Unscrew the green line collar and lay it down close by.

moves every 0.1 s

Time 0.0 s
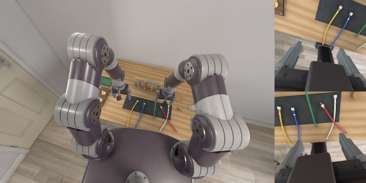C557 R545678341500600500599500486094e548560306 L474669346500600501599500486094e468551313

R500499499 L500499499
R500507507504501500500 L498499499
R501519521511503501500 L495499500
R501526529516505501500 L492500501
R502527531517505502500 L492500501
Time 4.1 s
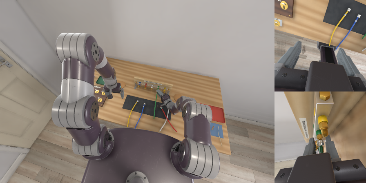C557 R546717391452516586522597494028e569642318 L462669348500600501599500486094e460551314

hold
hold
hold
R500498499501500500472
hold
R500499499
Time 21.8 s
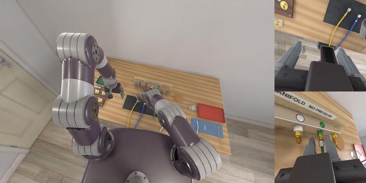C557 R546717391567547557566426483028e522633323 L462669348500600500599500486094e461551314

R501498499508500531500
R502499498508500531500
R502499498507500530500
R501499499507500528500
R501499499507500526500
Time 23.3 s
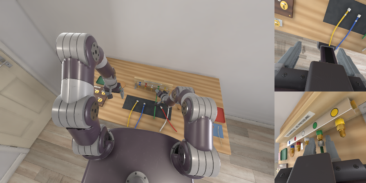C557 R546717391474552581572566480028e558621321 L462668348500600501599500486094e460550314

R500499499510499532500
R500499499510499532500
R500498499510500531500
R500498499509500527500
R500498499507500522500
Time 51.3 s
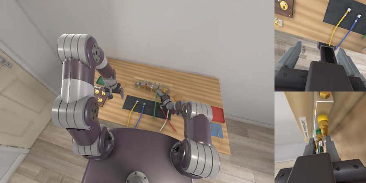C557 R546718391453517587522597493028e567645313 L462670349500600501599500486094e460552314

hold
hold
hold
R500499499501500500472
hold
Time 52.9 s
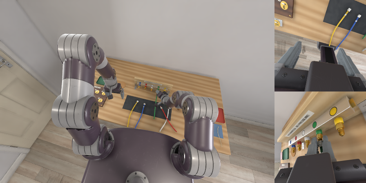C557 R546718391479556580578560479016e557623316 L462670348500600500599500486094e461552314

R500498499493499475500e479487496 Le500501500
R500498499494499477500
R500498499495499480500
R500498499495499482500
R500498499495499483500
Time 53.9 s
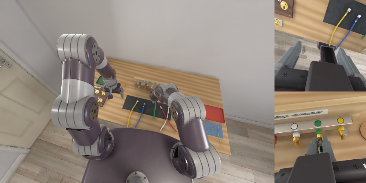C557 R546718390530569566595483474016e536617321 L462669348500600501599500486094e461551314

R499497500494498475500
R499498500494498473500
R499498499493498471500
R499498499493499471500
R498498498493499472500
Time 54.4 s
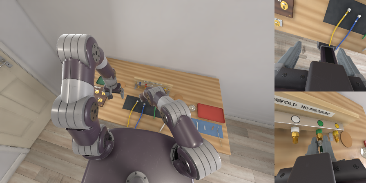C557 R546718390562554558574436480016e524629323 L462669348500600501599500486094e461551314

R498498498493499474500
R498498498494499477500
R498498497496499484500
R498498497498499493500
hold
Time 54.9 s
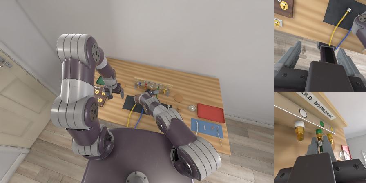C557 R546718390577535554548413487016e521646317 L462670348500600500599500486094e460551313

hold
R498498497500499500512
hold
R498498498
hold
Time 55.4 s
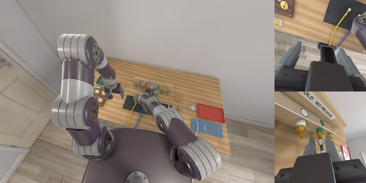C557 R546718390576535555548413488028e521645318 L462669348500600501599500486094e461551314

R502499500501500501500
R502499501503500508500
R502499502505500516500
R501498501506500523500
R501498499507501527500
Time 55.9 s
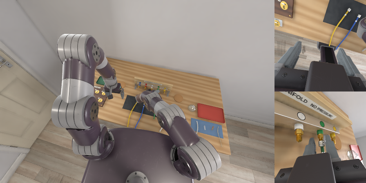C557 R546718391568546557565426483028e522635321 L462670349500600500599500486094e461551314

R501498499507501529500
R502499499507500530500
R502499499507500530500
R501499499507500529500
R501499499507500526500e526489491 Le500500500
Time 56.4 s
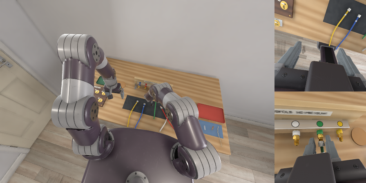C557 R546718391541565564591466476028e532618323 L462670349500600500599500486094e461551314

R501500499507500524500
R501499499506500523500
R500499499506500522500
R500499500506500520500
R501499500505499519500
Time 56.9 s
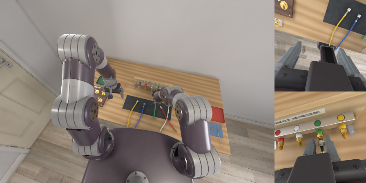C557 R546718390513569571596508474028e544617317 L462670349500600500599500486094e461552314

R501499500505499519500
R501499500506500519500
R500499501507500521500
R500499500507499524500
R499499499508499527500
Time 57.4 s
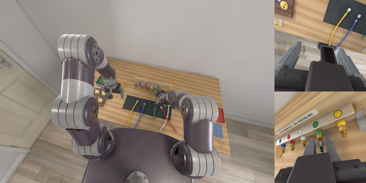C557 R546718391487561578585548477028e554621314 L462670349500600500599500486094e461552314

R499499499509499529500
R500499499509499530500
R500499499509500531500
R500498499509500530500
R500498499509500529500
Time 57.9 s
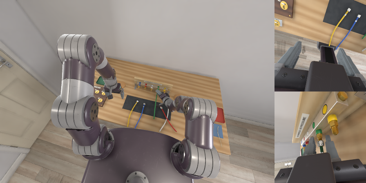C557 R546718391460536585548586486028e564635314 L462670349500600501599500486094e460552314

R500498499509500526500
R500499499507500521500
R500499499505500512500
hold
hold
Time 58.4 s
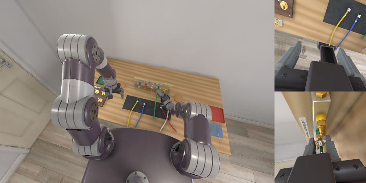C557 R546718391452515587520598494028e567648311 L462670349500600501599500486094e460552314

R500498499
R500498499500500500472
hold
hold
hold
R500499500500500499500
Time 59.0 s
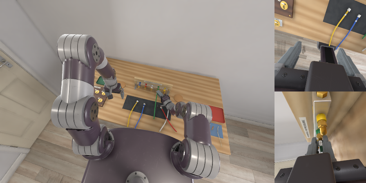C557 R546718391453515587520598494016e567648311 L462670349500600500599500486094e460552314

R500499500498500492500
R500499500496500483500
R500499500494500477500
R500498500493500474500
R500498500493499471500
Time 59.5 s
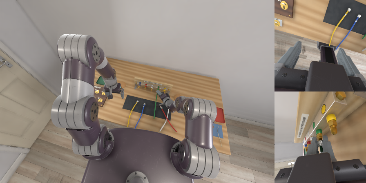C557 R546718390461536585549586486016e564634314 L462670349500600500599500486094e461552314

R500498500492499470500
R500498500492499470500
R500498500493499471500e478480496 Le500500500
R500498500494499473500
R500498500494499476500
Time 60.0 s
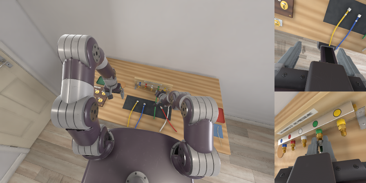C557 R547718391488562578586546477016e554621314 L462670349500600500599500486094e461552314

R500498500495499480500
R500498500495499482500
R500498500495499483500
R500498500496499483500
R500498500496499483500
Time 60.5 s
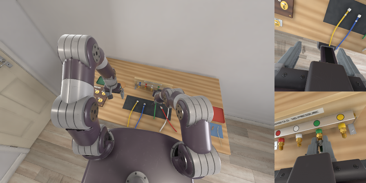C557 R546718390514569571596508474016e545618315 L462670349500600500599500486094e461552314

R500498500495499481500
R500498501495499479500
R500498501495499477500
R500498501494498475500
R500498501493498473500
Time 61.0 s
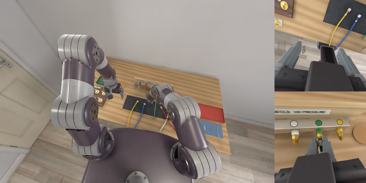C557 R546718390542565563591465476016e533619322 L462670349500600501599500486094e461552314

R499498500493499472500
R499498500493499471500
R499498499493498471500
R499498499493498472500
R498498499493499475500
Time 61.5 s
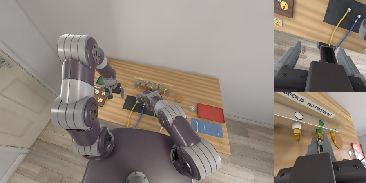C557 R546718390571543555560422483016e522635321 L462670348500600501599500486094e461552314

R498498498494499480500
R498498498496499488500
hold
R498498498500499499500
hold
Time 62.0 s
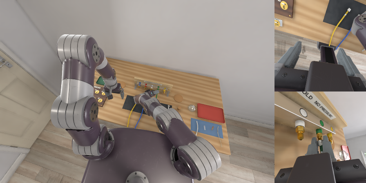C557 R546718390577535554548413487016e521647317 L462670348500600500599500486094e460552313

hold
R498498498500500500512
hold
hold
hold
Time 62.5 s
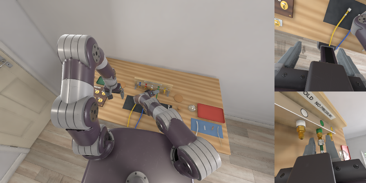C557 R546718390577534554548413487028e521647317 L462670349500600501599500486094e461552314

R501500499500499501500
R502500501502499508500
R502499502505500517500
R502498501507501524500
R501498499507500527500
